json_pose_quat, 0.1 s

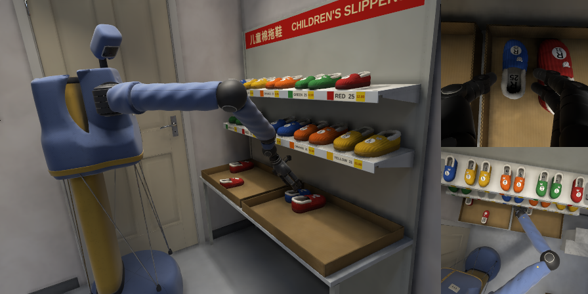R 928 -312 101, 49 3 -87, 7 -100 1, 67, tips 0 -45 176, 15 44 178, -15 44 178. Base. Camera 171 -1548 729, 27 93 -26, 95 -31 -9
{"arm": {"position": [0.928, -0.312, 0.101], "rotation": [0.005, -0.966, -0.034, -0.254], "gripper": 0.067, "thumb": [0.000, -0.045, 0.176], "index": [0.015, 0.044, 0.178], "middle": [-0.015, 0.044, 0.178]}, "base": [0.000, 0.000, 0.000]}

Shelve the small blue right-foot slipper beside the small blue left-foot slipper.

{"arm": {"position": [0.929, -0.308, 0.066], "rotation": [0.010, -0.967, -0.033, -0.253], "gripper": 0.068, "thumb": [0.000, -0.046, 0.176], "index": [0.015, 0.045, 0.178], "middle": [-0.015, 0.045, 0.178]}}
